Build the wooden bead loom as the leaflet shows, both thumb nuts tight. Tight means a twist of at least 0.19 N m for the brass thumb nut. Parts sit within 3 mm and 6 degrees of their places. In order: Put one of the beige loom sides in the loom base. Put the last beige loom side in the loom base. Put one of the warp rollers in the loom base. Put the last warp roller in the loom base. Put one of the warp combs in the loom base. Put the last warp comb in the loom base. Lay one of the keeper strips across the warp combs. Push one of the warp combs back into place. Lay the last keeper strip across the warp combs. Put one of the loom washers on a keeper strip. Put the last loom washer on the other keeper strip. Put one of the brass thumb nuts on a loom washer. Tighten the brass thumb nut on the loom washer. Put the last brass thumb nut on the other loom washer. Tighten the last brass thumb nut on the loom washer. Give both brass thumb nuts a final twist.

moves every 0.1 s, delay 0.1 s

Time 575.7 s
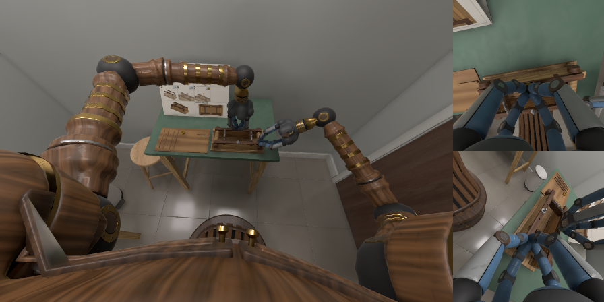C560 R544661358424564503504500600007t500486678i511499678m502513679r494501673e640639263 L515658381500600500588500547007t500513675i516496676m496486676r485503676e415571356

L499500500500500500500
hold
hold
hold
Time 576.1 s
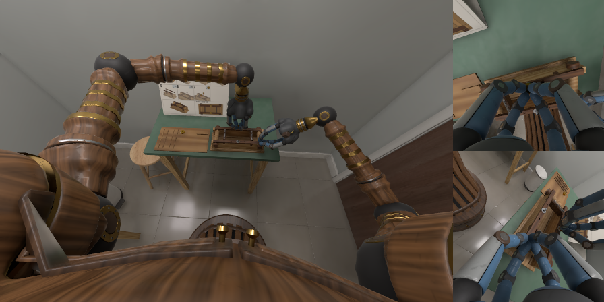C560 R544660358424564503504500600007t500486678i511499678m502513679r494500673e640638263 L515657380500600499589500545007t500513675i516496676m495486676r485503676e415569355

hold
R498502499 Lm504517489
L500500500500498500500t500494496i486504491m504514491r514497492
L500500500500496500500t500502500i496504497m504504497r503497498
L500500500501493500500t500510503i506504501m504492501r492497502
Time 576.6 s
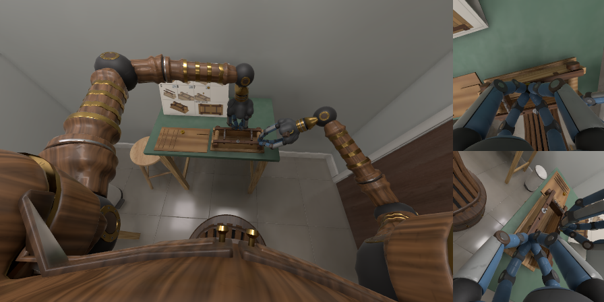C560 R544660358424564503505500600007t500486678i511499678m502513679r494500673e640638263 L515657380500600499588500548008t500513675i516496676m496486676r486503676e415569355

L499500500501489500500t500512504i510504503m504489503r489497503
L499500499500480500500t500512504i511503504m503488504r488498504
L499500499500472500500t500505501i506501502m501494502r494500502e501502500
L499500499500467500500t500501500
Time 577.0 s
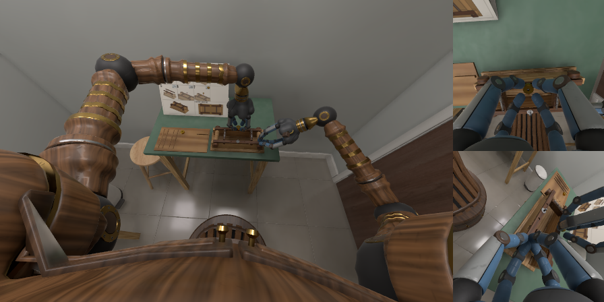C560 R544660358424564503504500600007t500486678i511499678m502513679r494500673e640638263 L515657381500600500570500571032t500526679i526500679m500474679r474500679e415570355

Rr493500504 L499500499500465500500e501503500
L499500499500465500500
L499499500500468500500
L499500500500480500500e501502500
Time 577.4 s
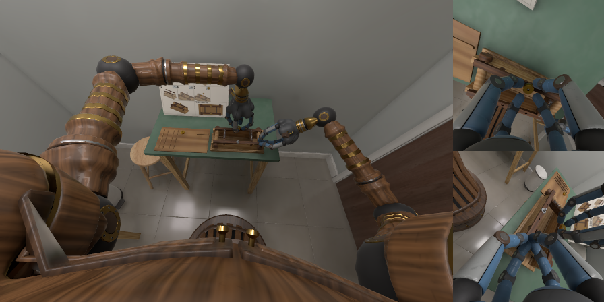C560 R544661358424564503504500600007t500486678i511499678m502513679r494500673e640638263 L515658381500600500525500597032t500526679i526500679m500474679r474500679e415572355

hold
Rt500502499
hold
L499499499
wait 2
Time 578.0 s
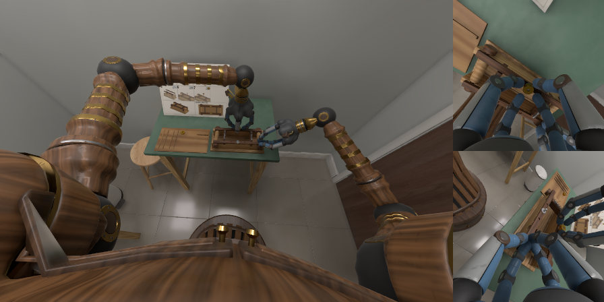C560 R544661358424564503504500600007t500486678i511499678m502513679r494500673e640639263 L515659381500600500519500598032t500526679i526500679m500474679r474500679e415572355

L499500499
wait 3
Lt500495500i494500500m500505500r505500500
hold
Lt500495500i494500500m500506500r506500500
Rm499495497 Lt500495500i494500500m500506500r506500500
